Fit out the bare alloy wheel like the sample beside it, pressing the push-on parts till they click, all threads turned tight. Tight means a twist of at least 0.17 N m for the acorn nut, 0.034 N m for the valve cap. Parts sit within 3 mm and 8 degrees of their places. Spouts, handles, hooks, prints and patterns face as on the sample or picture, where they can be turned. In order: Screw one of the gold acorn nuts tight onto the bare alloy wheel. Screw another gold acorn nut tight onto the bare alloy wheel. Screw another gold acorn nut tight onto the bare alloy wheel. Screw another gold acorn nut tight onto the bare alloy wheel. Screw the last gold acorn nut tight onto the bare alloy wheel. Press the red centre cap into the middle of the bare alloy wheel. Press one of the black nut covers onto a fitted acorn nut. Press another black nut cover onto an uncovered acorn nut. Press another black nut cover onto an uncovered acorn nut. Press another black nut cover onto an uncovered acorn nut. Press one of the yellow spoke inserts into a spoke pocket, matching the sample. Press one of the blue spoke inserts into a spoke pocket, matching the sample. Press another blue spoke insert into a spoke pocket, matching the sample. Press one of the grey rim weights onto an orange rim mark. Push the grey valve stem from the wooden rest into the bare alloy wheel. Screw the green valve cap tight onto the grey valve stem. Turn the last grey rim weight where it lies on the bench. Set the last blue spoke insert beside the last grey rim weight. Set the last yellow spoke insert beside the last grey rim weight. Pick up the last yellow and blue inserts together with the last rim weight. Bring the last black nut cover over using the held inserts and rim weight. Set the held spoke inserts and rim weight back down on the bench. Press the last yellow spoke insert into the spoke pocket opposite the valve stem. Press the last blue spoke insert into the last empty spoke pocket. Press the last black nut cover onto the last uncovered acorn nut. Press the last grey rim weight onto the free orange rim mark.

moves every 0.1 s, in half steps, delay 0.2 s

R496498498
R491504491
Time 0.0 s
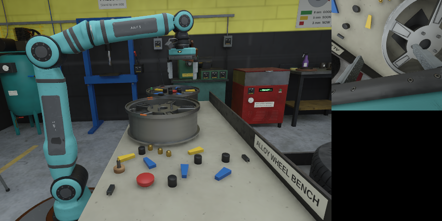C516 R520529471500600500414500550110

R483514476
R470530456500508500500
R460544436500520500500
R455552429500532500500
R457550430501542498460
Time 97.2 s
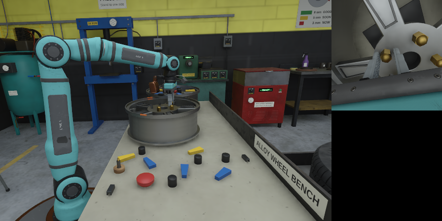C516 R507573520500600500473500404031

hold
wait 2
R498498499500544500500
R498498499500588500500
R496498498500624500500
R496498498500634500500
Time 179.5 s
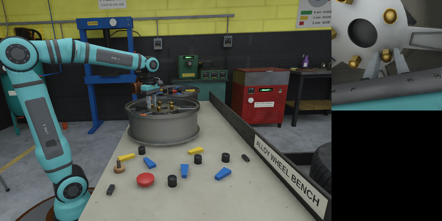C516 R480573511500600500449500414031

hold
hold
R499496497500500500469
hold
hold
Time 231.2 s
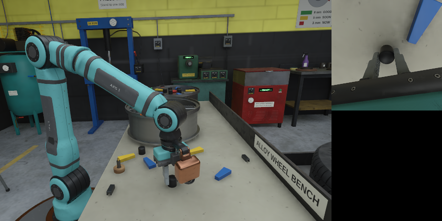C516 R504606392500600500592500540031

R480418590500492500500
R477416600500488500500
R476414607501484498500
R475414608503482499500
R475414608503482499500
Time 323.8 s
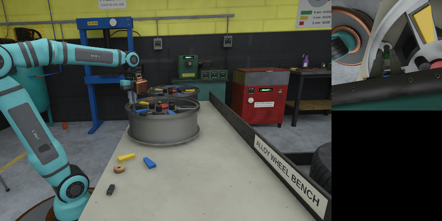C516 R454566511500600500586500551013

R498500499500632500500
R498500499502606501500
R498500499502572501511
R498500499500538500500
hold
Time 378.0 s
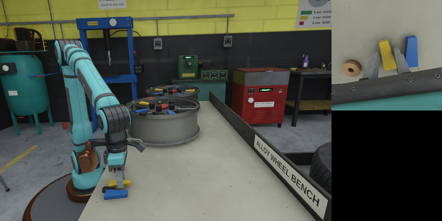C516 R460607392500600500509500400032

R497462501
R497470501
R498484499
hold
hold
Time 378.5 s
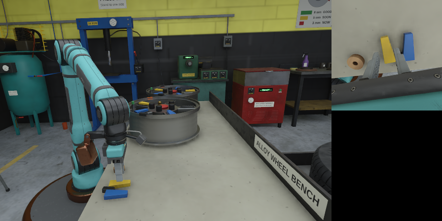C516 R460600392500600500509500400032

hold
R499492502501500494500
R502488501502502487500
R502482501502502474500
R503480499503504462500
R497478496502504450500
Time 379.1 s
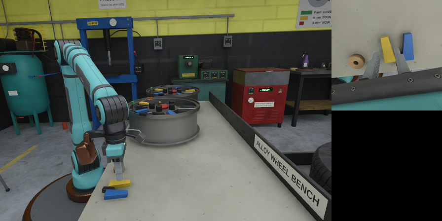C516 R460599392501600500509500400032

R492478494502504445500
R487480491503504444500
R480482490503504444500
R475484488503504444500
R469486487503504444500
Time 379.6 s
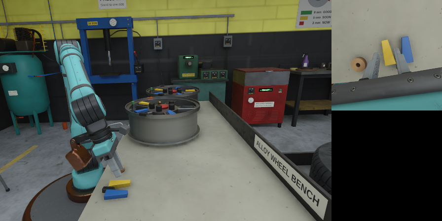C516 R460595391534594502506500400032

R467488486502504443500
R464490487502504443540
R465494485502504443540
R465498485502504443540
R470506488502504443523
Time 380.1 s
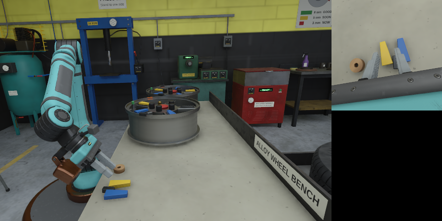C516 R454593389569572503504500400045

R474510489500504442500
R480512490499504444500
R484514492500504446500
R489516495501502453500
R493518496501502462500
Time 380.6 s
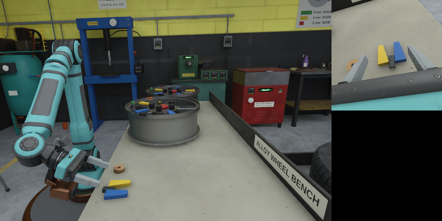C516 R448594386593538501501500400089

R494518499500502473500
R496520500500502482500
R496522503
R499524502500500496500
R499518502
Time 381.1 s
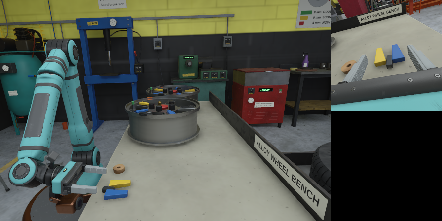C516 R447598385599513499499500400089

R499510502
hold
hold
hold
hold
R508504502
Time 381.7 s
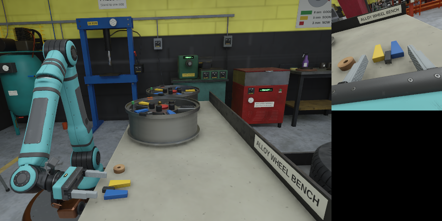C516 R447602385599511499499500400089

R517510502
R523514503
R526516502
R524516501
R524516501
R515510501
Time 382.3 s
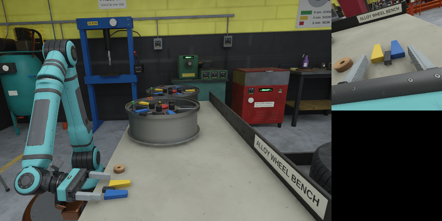C516 R450604385599511499499500400089

hold
hold
hold
R499498502500500500497
hold
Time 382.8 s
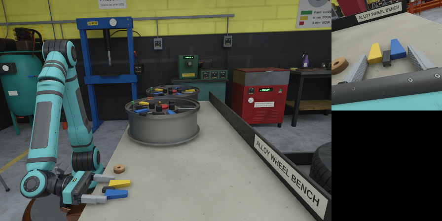C516 R453606385599511499499500400089

R499498502500500500497
hold
R499498502500500500497
hold
R499498502500500500497
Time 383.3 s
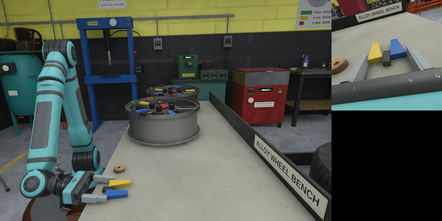C516 R453606385599511499499500400081

hold
hold
hold
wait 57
R499498502500500500504
hold
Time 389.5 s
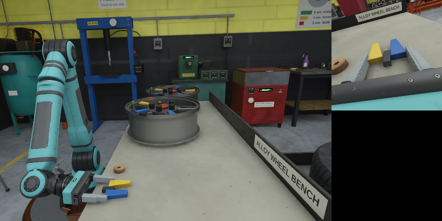C516 R453606385599511499499500400080

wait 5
R500496500500502500500
hold
R499498502498502499497
hold
R499498502500500500497
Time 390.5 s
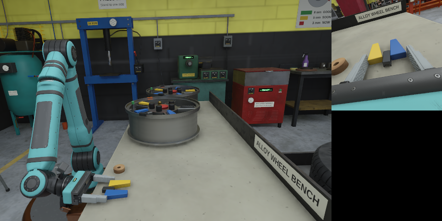C516 R453606385599511499499500400084

hold
hold
R499498502
hold
hold
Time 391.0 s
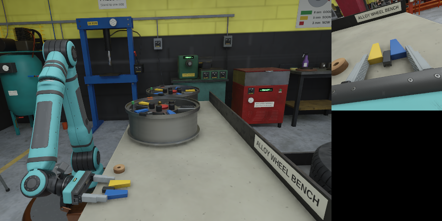C516 R453606385599511498498500400080

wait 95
R499498502500500500504
hold
hold
hold
hold
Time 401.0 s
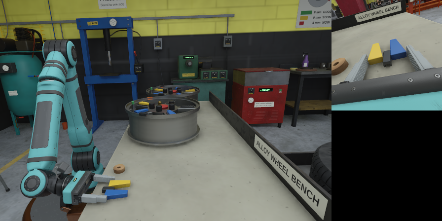C516 R453606385599511498498500400084

hold
R497498501500500513500
R496498503500500527500
R495498502499500538500
R494498504499500538500
R495498502499500529500
R496498500
hold
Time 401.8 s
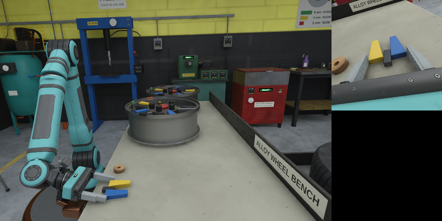C516 R453606385596528499499500400084

hold
hold
R499498502500500500497
hold
hold
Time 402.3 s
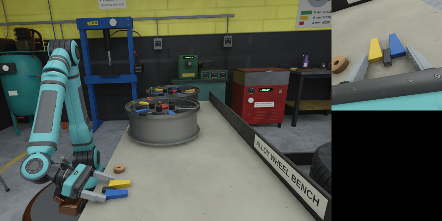C516 R452606385594534499499500400084

R499498502500500500497
hold
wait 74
R497498501500500500496
hold
hold
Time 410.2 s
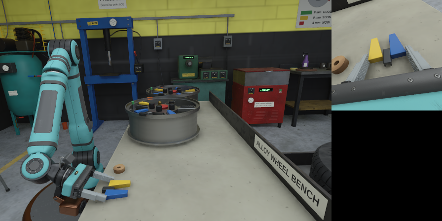C516 R453607385594535499499500400080

hold
R499498502500500500509
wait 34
R499478502
R499460502
R499448502500500504500
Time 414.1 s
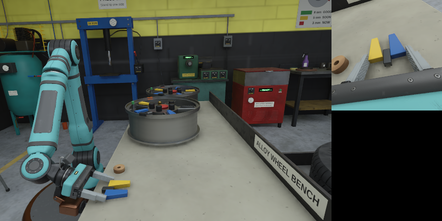C516 R452607385594535499499500400080

R497452501498500513500
R497458501500500527500
R497462501501500538500
R496460503501500547500
R497460501500500554500
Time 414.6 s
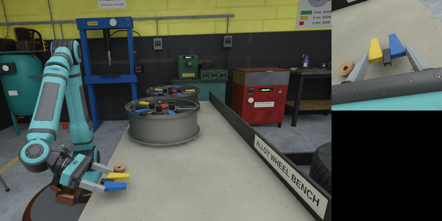C516 R452599385591541499499500400080

R497458501499500555500
R500456500501500556500
R500458500501500556500
R503456499501500556500
R503458499498500557500
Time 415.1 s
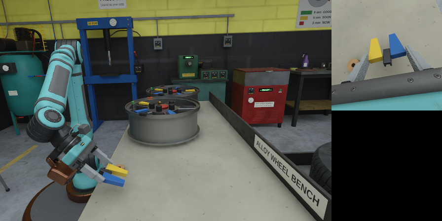C516 R452591385570571499499500400080

R504456500499500555500
R506458501501500556500
R509458500501500556500
R512460499501500556500
R512460499501500556500
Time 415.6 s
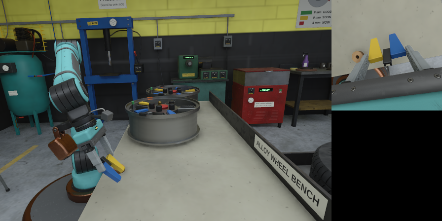C516 R453582385535594499498500400080

R511462501502500555500
R511464501502500550500
R513468502501500543500
R513470500499500533500
R517472502500500522500
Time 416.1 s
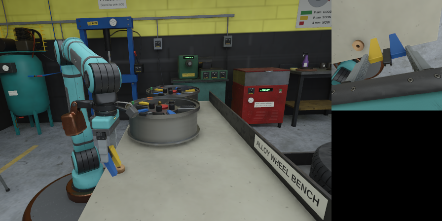C516 R456574385496600500498500400080

R520470501501500512500
R520472501502500505500
R520474501
R513482502
hold
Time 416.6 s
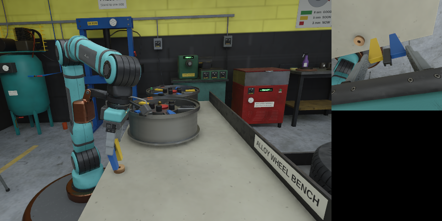C516 R460568385479598501498500400080

hold
hold
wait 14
R500484513
R505472531
R511462563500496500500
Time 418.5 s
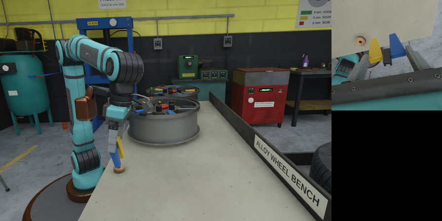C516 R461567385479598501498500400080

R517462591500490500500
R522466614500476500500
R523466625501460498500
R523468630501440498500
R525466630502422496500
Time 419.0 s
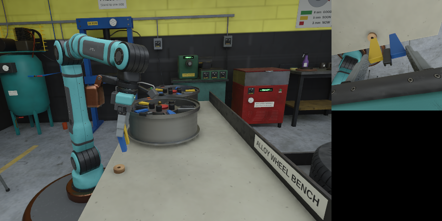C516 R464561398479598499503500400080

R525468630502408496500
R526468629502400496500
R526468629504396497500
R527468630504394497500
R529468630504394497500
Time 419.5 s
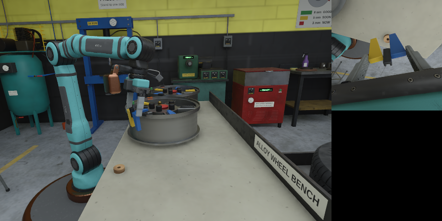C516 R470554425483598489555500416080

R528468632504394497500
R528468632504394497500
R527468634504394500500
R529468635504394500500
R529470635504394500500
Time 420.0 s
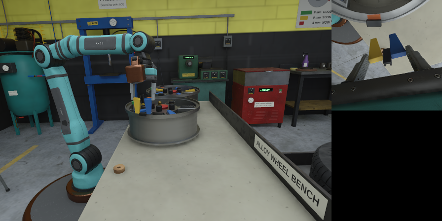C516 R476548453496598482597500478080

R529474635504394500500
R528478637506394501500
R530482638506394501500
R529486639506394501500
R527490639504394502500
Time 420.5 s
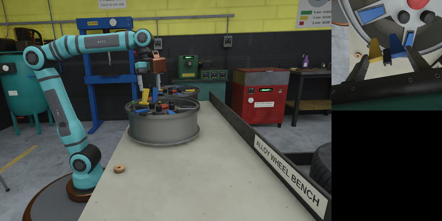C516 R483542484508599486581501558080

R526494640504394502500
R526496640504394502500
R526498640504394502500
R526498640503394504500
R525498639503394504500
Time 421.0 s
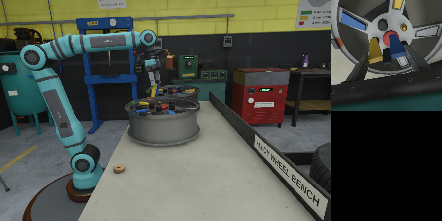C516 R488541513513599496518501598080

R525498639503396504500
R525500639501398503500
R525500639501406503500
R525500639501414503500
R525502639502428501500
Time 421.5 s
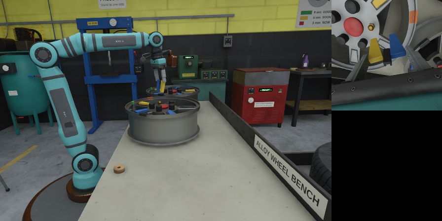C516 R493541542510599505446501584080

R524504637502438501500
R523508634502452501500
R524510628502462501500
R522516614500476500500
R518518594500486500500
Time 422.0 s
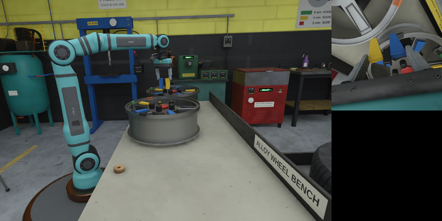C516 R498542571505599509413500550080

R513520564
R506520538
R503514517
hold
hold
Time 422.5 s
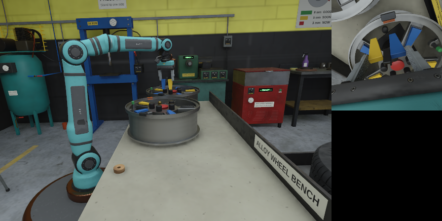C516 R502546587504600509409500542080

hold
hold
hold
hold
R496496498
hold
hold
R496496498
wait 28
R498506499
R500518500500502500500
R501534503502506501500
R502548505501508503500
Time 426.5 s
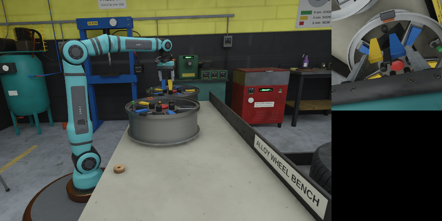C516 R502547587504599509409500542080

R504558506501510503500
R504566506499512502500
R504568506499512502500
R504568506499512502500
R505568507501512503500
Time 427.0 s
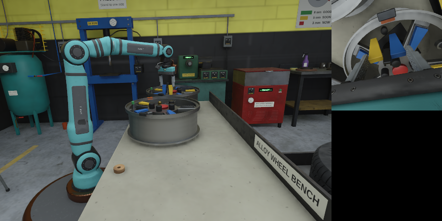C516 R503556588503600509411499546080

R505570507501512503500
R505566507502512501500
R502560505500510500500
R502546505500508500500
R501536503500506500500
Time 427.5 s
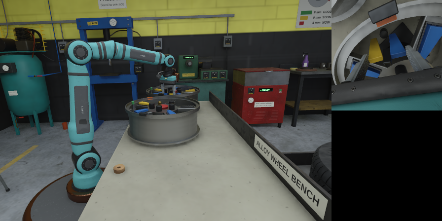C516 R504571590502600509416497554080

R499520502
hold
hold
hold
hold
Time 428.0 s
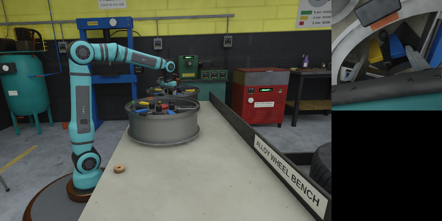C516 R505580591503600509419497558080

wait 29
R496502498504498496500
R496508498512496490500
R494514495517494484500
R494514495520494481500
R492516494519494480500
R493514496517494484500
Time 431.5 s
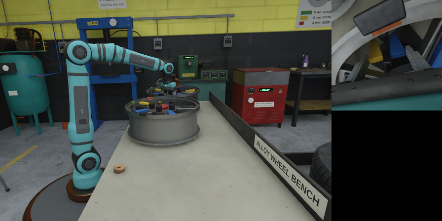C516 R505582591506599514418498557080

R495512497512496488500
R496510498
R496510498
R498508499
R498508499
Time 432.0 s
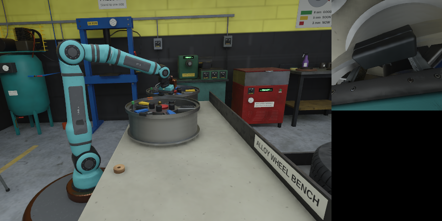C516 R504586590516595525416500553080

R498506499
R498508499
R498506499
R498506499
hold
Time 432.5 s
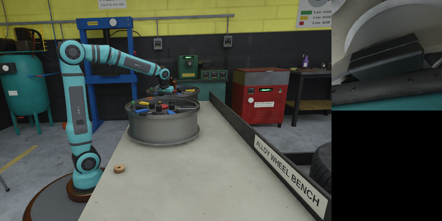C516 R504588590516595525415500553080

hold
hold
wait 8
R498496499500500500490
hold
hold
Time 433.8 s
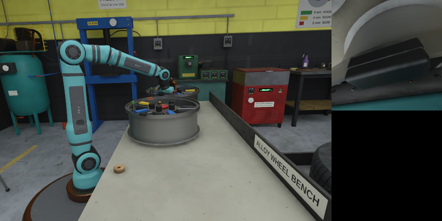C516 R504589590516595525416500553080

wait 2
R496496498
R496488498
R498480499
R499470502496500503500
R501466503491500505500
R500466504485500508500
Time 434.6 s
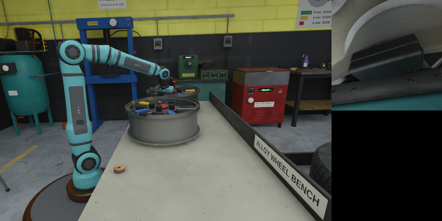C516 R504588590516596525416500553079

R502468505481500511500
R504470506479500514500
R504472506479500514500
R500480504
R499488502
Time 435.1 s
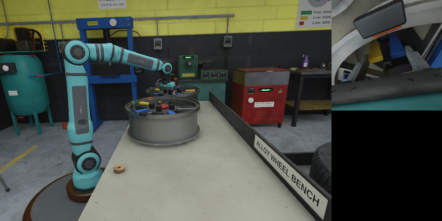C516 R504581591510598515416500554079

R498494499497500501500
hold
hold
hold
hold
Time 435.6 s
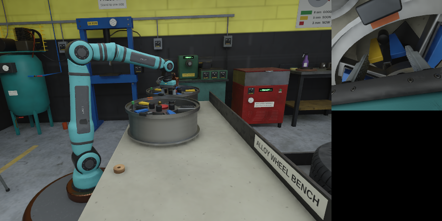C516 R505579592506599509415500553079

hold
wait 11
R496476498
R496452496
R495416493
R494390490
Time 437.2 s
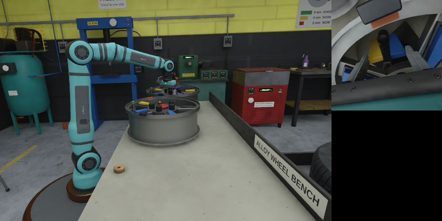C516 R505579592506599509415500553079

R495372488
R494362486
R495360484
R493360479
R491372455500506500500
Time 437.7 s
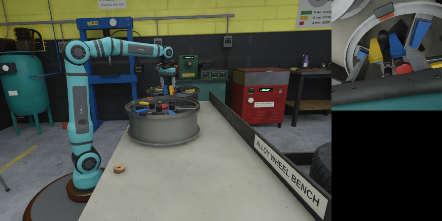C516 R504555589506599509415500553079

R489388428500516500500
R490422394501530498500
R490454372501544498500
R491480361502560496500
R491490355502572496500
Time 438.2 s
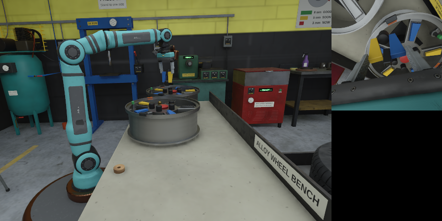C516 R503532576507599509422500562079

R490496352502580496500
R489498352500584496500
R489498352500586496500
R487498351498586495500
R489498352498586495500
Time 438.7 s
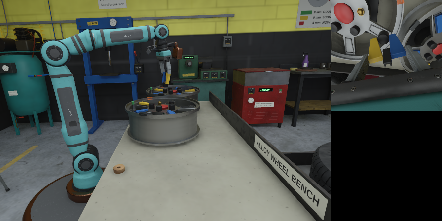C516 R501530546513599506464499593079

R487500351498586495500
R487498351498588495500
R485498350496588494500
R485498350496588496500
R484498352496586496500
